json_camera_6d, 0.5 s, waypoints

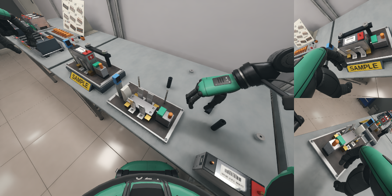R 197 30 370, -1 60 80, -98 -16 11, 38, tips 15 20 125, 23 74 125, 6 73 126, -10 40 66, -21 39 59. L -436 -184 347, 0 62 79, -17 77 -61, 36, tips 15 -21 124, 24 -72 125, 7 -72 126, -10 -40 66, -22 -39 59. Base. Head 0 45. Camera 435, 0 -61 -79
{"right": {"position": [0.197, 0.030, 0.370], "rotation": [-0.200, 0.780, -0.593, -0.980, -0.164, 0.115], "gripper": 0.038, "thumb": [0.015, 0.020, 0.125], "index": [0.023, 0.074, 0.125], "middle": [0.006, 0.073, 0.126], "ring": [-0.010, 0.040, 0.066], "little": [-0.021, 0.039, 0.059]}, "left": {"position": [-0.436, -0.184, 0.347], "rotation": [0.985, 0.138, -0.106, -0.175, 0.775, -0.608], "gripper": 0.036, "thumb": [0.015, -0.021, 0.124], "index": [0.024, -0.072, 0.125], "middle": [0.007, -0.072, 0.126], "ring": [-0.010, -0.040, 0.066], "little": [-0.022, -0.039, 0.059]}, "base": [0.000, 0.000, 0.000], "head": [0.001, 0.780]}

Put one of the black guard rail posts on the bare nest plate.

{"right": {"position": [0.301, 0.080, 0.368], "rotation": [-0.082, 0.789, -0.609, -0.997, -0.064, 0.051], "gripper": 0.038, "thumb": [0.014, 0.020, 0.125], "index": [0.023, 0.074, 0.125], "middle": [0.006, 0.073, 0.126], "ring": [-0.010, 0.040, 0.065], "little": [-0.021, 0.039, 0.059]}, "left": {"position": [-0.436, -0.184, 0.347], "rotation": [0.985, 0.139, -0.105, -0.174, 0.774, -0.608], "gripper": 0.037, "thumb": [0.016, -0.021, 0.124], "index": [0.024, -0.072, 0.125], "middle": [0.007, -0.073, 0.126], "ring": [-0.010, -0.040, 0.066], "little": [-0.021, -0.039, 0.059]}, "base": [0.000, 0.000, 0.000], "head": [0.002, 0.780]}
